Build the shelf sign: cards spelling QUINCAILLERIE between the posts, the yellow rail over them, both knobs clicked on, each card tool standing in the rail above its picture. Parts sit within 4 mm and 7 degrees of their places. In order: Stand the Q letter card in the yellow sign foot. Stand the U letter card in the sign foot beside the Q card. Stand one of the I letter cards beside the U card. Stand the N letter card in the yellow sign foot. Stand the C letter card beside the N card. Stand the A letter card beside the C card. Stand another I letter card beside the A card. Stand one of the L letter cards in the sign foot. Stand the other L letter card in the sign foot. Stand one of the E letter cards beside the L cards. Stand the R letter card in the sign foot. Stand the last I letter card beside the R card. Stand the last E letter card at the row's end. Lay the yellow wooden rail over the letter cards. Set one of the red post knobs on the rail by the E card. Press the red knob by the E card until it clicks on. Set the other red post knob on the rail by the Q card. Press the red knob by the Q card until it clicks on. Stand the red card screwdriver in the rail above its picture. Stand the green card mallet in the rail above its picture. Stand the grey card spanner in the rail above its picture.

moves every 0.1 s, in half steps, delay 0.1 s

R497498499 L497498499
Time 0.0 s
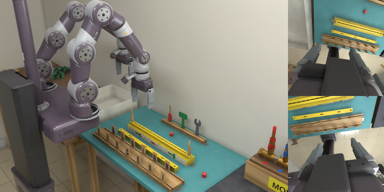C525 R495667585499600500567500426094e456557563 L471662666500600500568500426094e417569642

B497504497
B490514491
B483523486
B481525485
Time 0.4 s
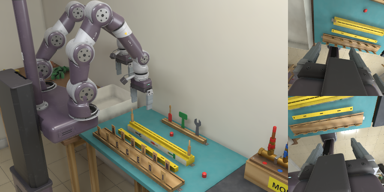C525 R492668584499600500566501425094e453557563 L470663665500600500566500425094e415568642

B486518489
hold
hold
hold
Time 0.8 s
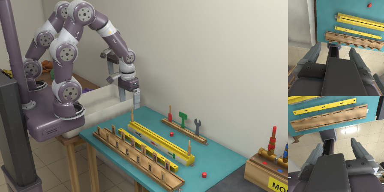C525 R480666584500600500564499423094e443557563 L460661665501600500564499423094e408569643

hold
hold
hold
hold
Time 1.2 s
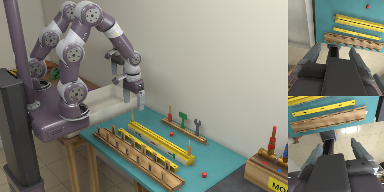C525 R484667583499600500564500423094e444557563 L464662665500600500564500423094e409569643

hold
hold
hold
hold
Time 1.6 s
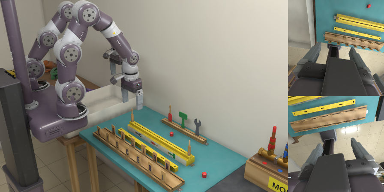C525 R483667584499600500564500423094e444557563 L463662665500600500564500423094e409569643

R495506498e500508500 L495506498e500508500
R493520499e500522500 L493520499e500522500
R496536500e503538501 L496536500e501538502
R498548501e505546502 L498548501e503546503
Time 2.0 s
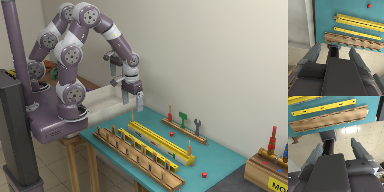C525 R483670583499600500564500423094e444559563 L463665665500600500564500423094e409570643

R500550500e506546504 L500552500e503548503
R500548500e505546502 L500548500e503546501
R497542499e500542500 L497540499e500542500
R495538498e499542498 L495538498e500540500
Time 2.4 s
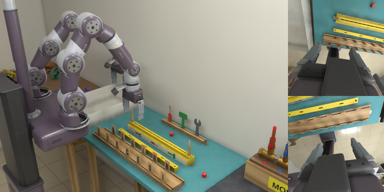C525 R483681584499600500564500423094e445568564 L464676665500600500564500423094e409580643

R496536500e497540499 L495536498e500540500
R497538499e501540502 L497538499e500542500
R498540501e503542501 L498540501e500544500
R500538500e497542499 L498538501e498544501
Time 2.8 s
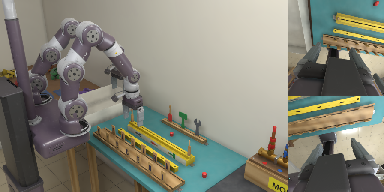C525 R483689583499600500564500423094e445577564 L463685665500600500564500423094e409589643

R497526499e491538495 L497526499e495536498
Re492520497 L497510499
hold
hold
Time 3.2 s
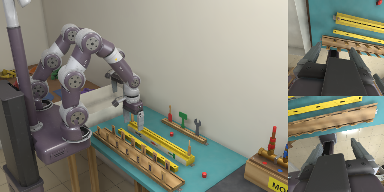C525 R483694583499600500564500423094e443584563 L463689665500600500564500423094e408596643

R498502501
hold
R499500498500498500495 L494500501
R504506494500486500500 L475496509
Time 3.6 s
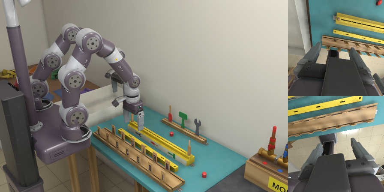C525 R483694584499600500564500424092e444584563 L463689665500600500564500423094e409596643

R510514487501470502489 L452492519
R518524481501452502500 L424488531
R526530475501440502490 L405486542
R530534474499434503500 L396484546
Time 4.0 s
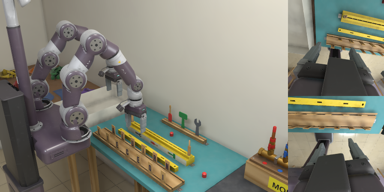C525 R486698581498600500582502442068e448585563 L452688670501600500564499423094e403592644

R529534472499432503490 L394484547
R529536472499432503500 L392484548
R529534472501432502489 L394484547
R529534472501432502500 L393484545
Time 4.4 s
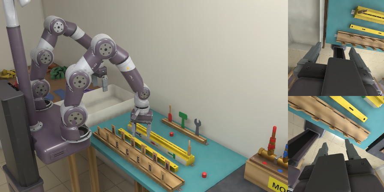C525 R493706575495600499599505487047e458590564 L431685680501600500564499423094e389586645

R529536472501432502490 L393486545
R531540471499432503500 L391486546
R531546471498432501492 L394484547
R527558473500436500500 L396484546
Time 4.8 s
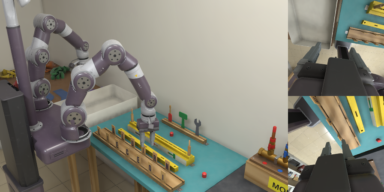C525 R499714569493600497593508536029e467596563 L409682689501600500564499423094e378583645

R524566476500446500500 L405486542
R515560485500466500500 L424490531
R506544493500484500500 L449492523
R501526497 L469494514
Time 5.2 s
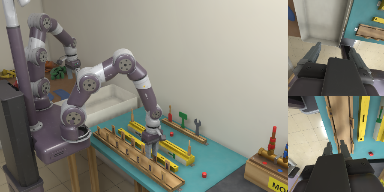C525 R504726566493600495577509564029e477606562 L392680697501600500564499424094e371582646

R499514498 L481496506
hold
hold
L498498501500500500500
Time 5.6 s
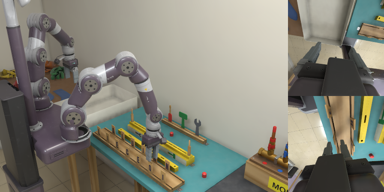C525 R504729565493600495576508564029e480608563 L389679699500600500564500423094e370581646

hold
hold
hold
R497500499
hold
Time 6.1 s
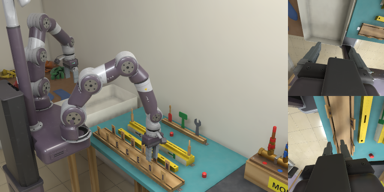C525 R504729565493600495576508564029e480608563 L389679699500600500564500423094e370581646

L497498497
hold
L497498497
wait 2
R497516497
R495536498
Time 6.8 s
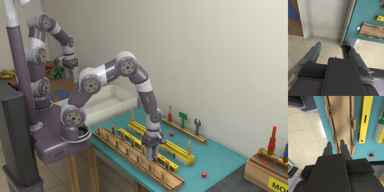C525 R504729565493600495576508564029e480609563 L389679699500600500564500423094e369581646

R495540498
R495532498
R495520498
R495510498
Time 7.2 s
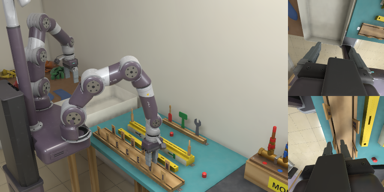C525 R503737565493600495576509564029e483614564 L389679699500600500564500423094e369581646

hold
hold
R499500498500500500471
hold
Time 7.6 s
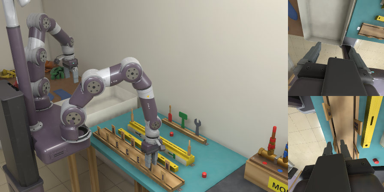C525 R503738565493600495576508564029e484615564 L389679699500600500564500423094e369581646

hold
hold
R498494501
R498474501
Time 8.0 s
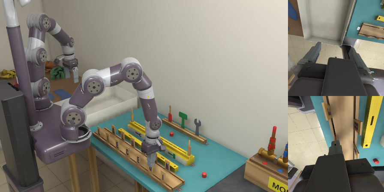C525 R503739565493600495576509564003e484616564 L389679699500600500564500423094e369581646

R502450504
R501422513
R499406527
R493416553503500501500
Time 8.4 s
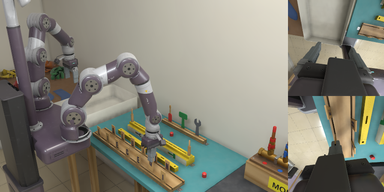C525 R503729566494600495576508564003e479608563 L389679699500600500564500423094e369581646

R484444582504500500500
R481474600
R478492608504500500500
R475502612506500499500
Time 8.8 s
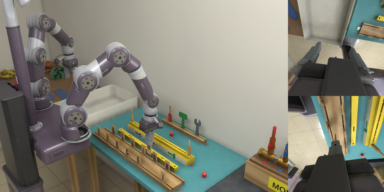C525 R501717581495600496576507564003e470600570 L389679699500600500564500423094e369581646

R475504612508500499500
R475504612
R473502613506500499500
R473504613506500499500
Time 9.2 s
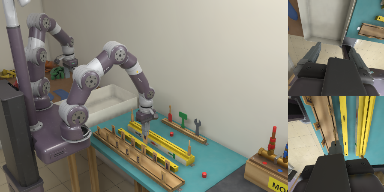C525 R496717604495600499576504565003e467603582 L389679699500600500564500423094e369581646

R475502612508500499500
R475504612
R475504612505500498500
R475504612507500497500
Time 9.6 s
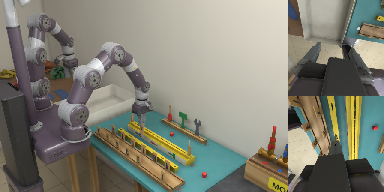C525 R491718627496600501576502565003e463607594 L389679699500600500564500423094e369581646

R475502612508500499500
R474502610508500499500
R474506610510500498500
R476514603511500495500
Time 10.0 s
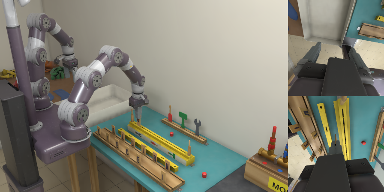C525 R487719651498600505576498565003e459614605 L388679699500600500564500423094e369581646

R477522591511500495500
R486528561509500496500
R491530530508500499500
R497524508
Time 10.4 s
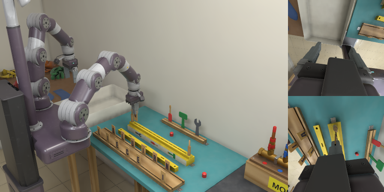C525 R482723669501599511576492564003e456623614 L388679699500600500564500423094e369581646

R499516498
hold
hold
hold
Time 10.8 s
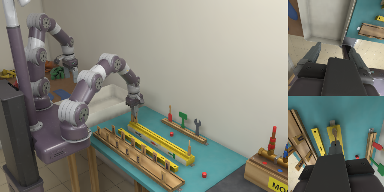C525 R482727670501599513576491564003e456626615 L388679699500600500564500423094e369581646

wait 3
R498498496
R498498495
hold
hold
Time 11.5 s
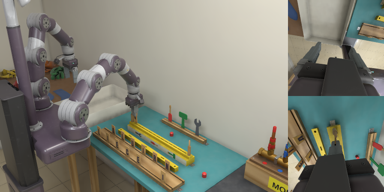C525 R482727670501599513576491564003e456625615 L388679699500600500564500423094e369581646

hold
R502500495
R503502492
R501504493
R500504496
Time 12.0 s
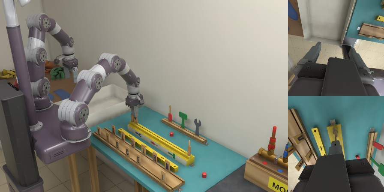C525 R482727669501599513576491564003e457625615 L388679699500600500564500423094e369581646

R499506498
R499504498
R494500492
R490498487
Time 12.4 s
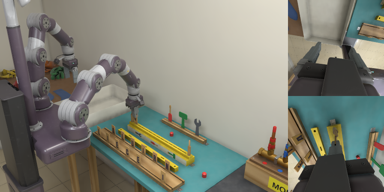C525 R482728669501599513576491564003e457626615 L388679699500600500564500423094e369581646

R497498488500500500500
R504500489
R506504493495500502500
R503508497492500501500
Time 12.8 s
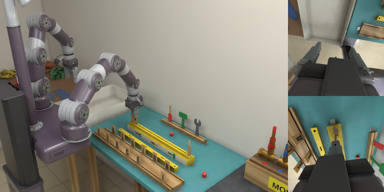C525 R482728669502599515576489564003e457625614 L388679699500600500564500423094e369581646

R502516504483500501500
R500522509475500502500
R498518505481500502500
hold
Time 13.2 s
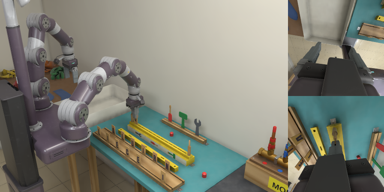C525 R483731670500600503576498565003e457632618 L388679699500600500564500423094e369581646

hold
hold
R499496498498500501525
R501494497
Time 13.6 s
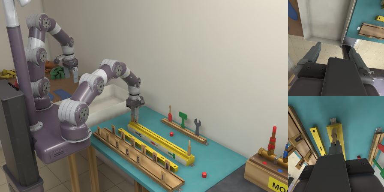C525 R482732671500600501576499565003e457634619 L388679699500600500564500423094e369581646

R501478497
R499462494
R498458477502500499500
R496468451
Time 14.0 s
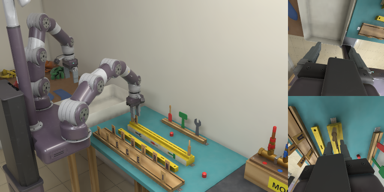C525 R483728670500600500576500565028e457632619 L388679699500600500564500423094e369581646

R494488424
R494506404
R494514393
R492514390
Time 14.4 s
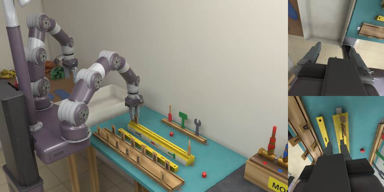C525 R482725657500600501576499565028e456620612 L388679699500600500564500423094e369581646

R493514391
R492514394
R493514396
R494514408
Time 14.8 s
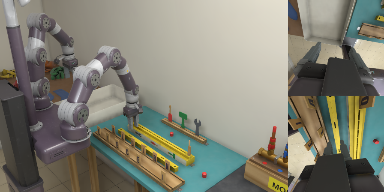C525 R480728635500600501576499565028e458613603 L388679699500600500564500423094e369581646

R495510430
R498506455
R498502475498500501500
R498500486
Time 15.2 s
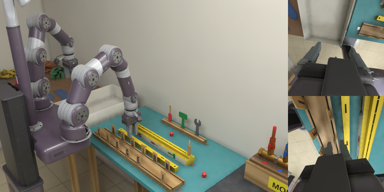C525 R479731620500600501576499565028e460610597 L389679699500600500564500423094e369581646

R499500492
hold
hold
hold
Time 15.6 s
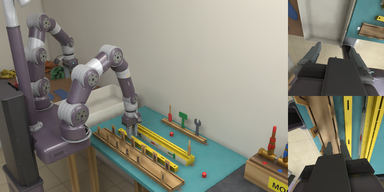C525 R479731618500600500576500565028e461610596 L389679699500600500564500423094e369581646

hold
hold
hold
R500498500
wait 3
R499514498
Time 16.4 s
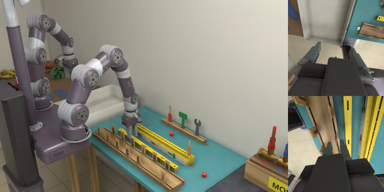C525 R479731618500600500576500565028e461610596 L389679699500600500564500423094e369581646

R499530498
R499532498
R499524498
R499516498499502498500
